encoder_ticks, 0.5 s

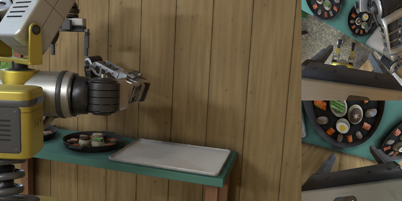R joints 87 15 -72 64 -107 92 27, 592 -73 122, 21 7 -98, -33 94 0, 106. L joints 132 0 -92 58 128 -110 64, 402 -31 372, 0 0 -100, 0 -100 0, 110. Torso joints 338. Base. Camera -944 -415 422, 99 6 -16, 7 -100 3
3032,2216,1230,2772,833,3100,2352,106,3553,2047,1003,2704,3507,799,2776,110,338,0,0,2048

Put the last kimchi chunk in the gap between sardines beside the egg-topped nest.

3124,2095,1227,2544,908,3243,2170,110,3553,2046,1003,2703,3506,799,2776,110,338,0,0,2048
